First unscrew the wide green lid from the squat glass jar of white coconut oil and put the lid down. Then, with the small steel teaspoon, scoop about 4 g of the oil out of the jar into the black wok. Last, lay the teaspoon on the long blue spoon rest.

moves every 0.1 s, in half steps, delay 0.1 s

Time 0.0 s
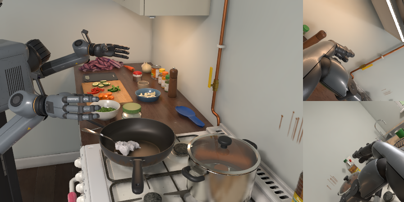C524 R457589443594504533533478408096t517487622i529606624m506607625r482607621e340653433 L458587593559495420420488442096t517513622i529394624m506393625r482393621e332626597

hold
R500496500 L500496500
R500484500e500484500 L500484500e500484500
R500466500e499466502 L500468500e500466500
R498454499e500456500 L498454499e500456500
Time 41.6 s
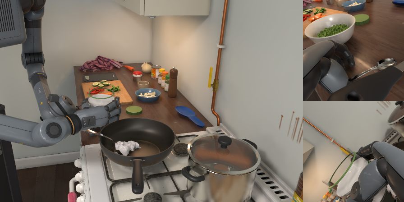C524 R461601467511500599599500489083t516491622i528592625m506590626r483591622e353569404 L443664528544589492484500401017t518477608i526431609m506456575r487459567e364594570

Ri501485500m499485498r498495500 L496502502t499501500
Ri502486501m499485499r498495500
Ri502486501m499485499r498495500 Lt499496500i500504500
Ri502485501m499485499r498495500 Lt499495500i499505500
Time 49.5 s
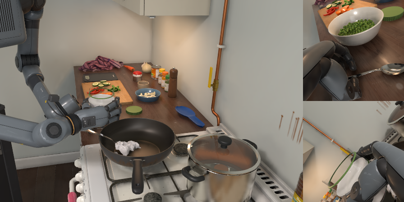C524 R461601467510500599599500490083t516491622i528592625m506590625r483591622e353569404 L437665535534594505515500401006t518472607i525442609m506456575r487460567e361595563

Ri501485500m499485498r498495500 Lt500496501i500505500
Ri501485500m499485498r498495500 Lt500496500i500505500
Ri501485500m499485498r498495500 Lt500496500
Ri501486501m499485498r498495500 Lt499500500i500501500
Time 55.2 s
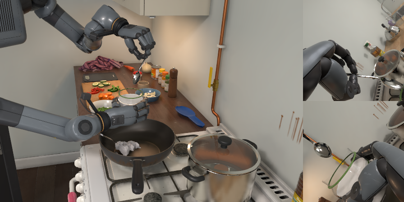C524 R485603474521499598598500479083t516491622i528592625m506590625r483591622e370571421 L497565481553582481442552563000t518466607i524449609m506455566r487458558e424574581

Ri501485501m499485498r498495500 Lt500499500i500503498m500500501r500500501
Ri501486501m499485498r498495500
Ri501485501m499485498r498495500 Lm500501502r500501502
Ri501485500m499485498r498495500 L500502497
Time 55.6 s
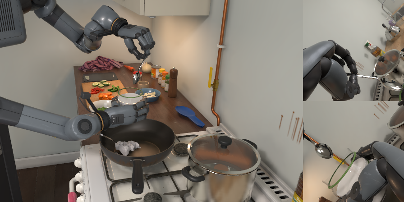C524 R485602475521500598598500479083t516491622i528592625m506590625r483591622e370571421 L497565482554582481442552563000t517466607i524449609m506455567r487458559e424574581

Ri501485500m499485498r498495500 L500502500
Ri501485500m499485498r498495500
Ri501486501m499485498r498495500
Ri502486501m499485498r498495500 L497498500
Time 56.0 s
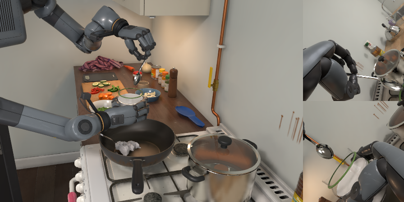C524 R485603474521499598598500479083t516491622i528592625m506590625r483591622e370571421 L497565481554582481442552563000t517466607i524449609m506456568r487459560e424575581

Ri501485501m499485499r498495500 L497502500
Ri501485501m499485499r498495500 L493516499502502494500
Ri501485501m499485499r498495500 L489532501505504491500
Ri501485500m499485498r498495500 L487540503506506490500
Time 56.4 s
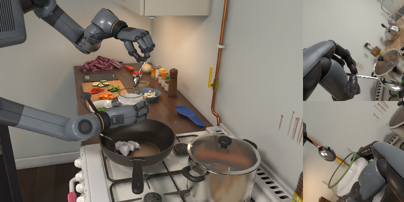C524 R485603474521499598598500479083t516491622i528592625m506590626r483591621e370571421 L496568481555581481444553564000t517466607i524449609m506456568r487459560e423575582

Ri501485500m499485498r498495500 L486542504503506490500
Ri501485500m499485498r498495500 L490538502
Ri501485501m499485498r498495500 L494530501501500498500
Rt501525504i498477499m500478497r500497500 L497526500501500498500
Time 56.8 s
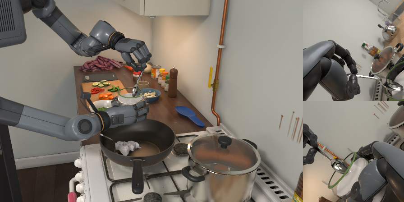C524 R485603474521500598598500479083t516491622i528592625m506590625r483591621e370571421 L495576482559578482449554567000t517466608i524449609m506456568r487459560e417578584

Rt501531505 L496526499
L496524499496500505500
L496520499491500511500
L496516499488500514500
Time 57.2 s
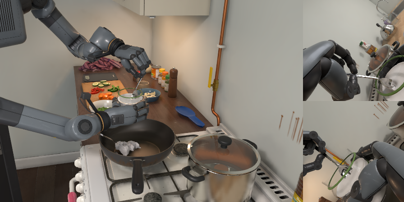C524 R485603474521499598598500479087t514486621i528590625m506589626r483591621e370571421 L494582482558579480448554566000t517466608i524449609m506456568r487459560e414581584

L496514499487500515500e498498506
L496510499486500517500e501498506
L496508499485500518500e497500503
L496506499485500518500e497500500
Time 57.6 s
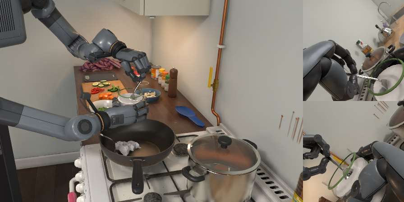C524 R485603474521499598598500479087t514486621i528590625m506589626r483591621e370571421 L493585481547583472441554561000t517466608i524449609m506456568r487459560e413581585

L496504499486500517500t501498499m500500501
L497502500486500517500
L502502501486500517500
L506502505487500518500
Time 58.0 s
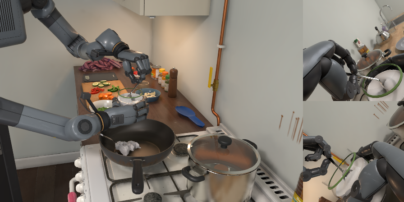C524 R485603474521499598598500479087t514486621i528590625m506589626r483591621e370571421 L492586480536585463434552555000t517466607i524449609m506456568r487459560e413581585

L506502508487500518500
L506500508485500518500
L508502506485500518500
L509500508486500517500
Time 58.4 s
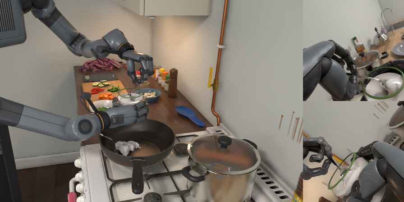C524 R485603474521500598598500479087t514486621i528590625m506589626r483592621e370571421 L494587481524585454427547550000t517466607i524449609m506456569r487459560e413579587

L509500508486500517500
L509500508485500518500
L511498509485500518500
L512494510483500520500
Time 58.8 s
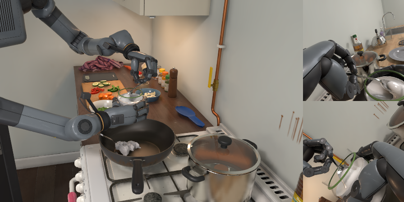C524 R485603474521499598598500479087t514486621i528590625m506589626r483592621e370571421 L496587483512582444421542545000t517466607i524449609m506456569r487459560e415577588

L512490510481500523500
L514476512481500523500
L514464512485500521500
L508472506491500514500
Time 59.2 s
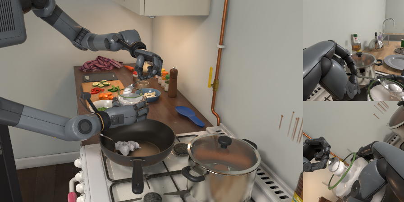C524 R485603474521500598598500479087t514486621i528590625m506589626r483592621e370571421 L499584484499575434415534540000t517466607i524449609m506456569r487459560e417574591

hold
hold
hold
hold
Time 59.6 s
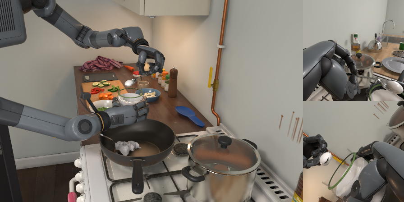C524 R485603474521499598598500479087t514486621i528590625m506589626r483592621e370571421 L499581485496573432413531539000t517466607i524449609m506456569r487459560e419571592

L499498502
L499496502
L497496500
hold
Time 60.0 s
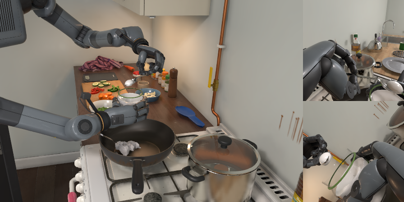C524 R485603474521500598598500479087t514486621i528590625m506589626r483592621e370571421 L499581485496573432413531539000t517466607i524449609m506456569r487459560e419571592

hold
hold
hold
hold
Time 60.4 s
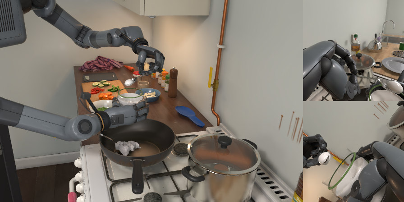C524 R485603474521499598598500479087t514486621i528590625m506589626r483592621e370571421 L499581485496573432413531539000t517466607i524449609m506456569r487459560e419571592

hold
hold
hold
hold
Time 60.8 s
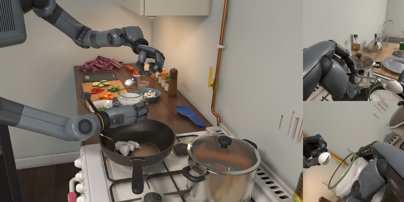C524 R485603474521499598598500479087t514486621i528590625m506589626r483592621e370571421 L499581485496573432413531539000t517466607i524449609m506456569r487459560e419571592

hold
hold
hold
R462498484 L499494502
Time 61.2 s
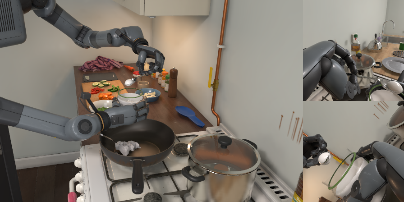C524 R485603474521499598598500479087t514486621i528590625m506589626r483592621e370571421 L499581485496573432413531539000t517466607i524449609m506456569r487459560e419571592

R425500466 L499492502
R405500455 L496490499
R404496456 L497494495501498498500
R408488460 L516512484514492496500
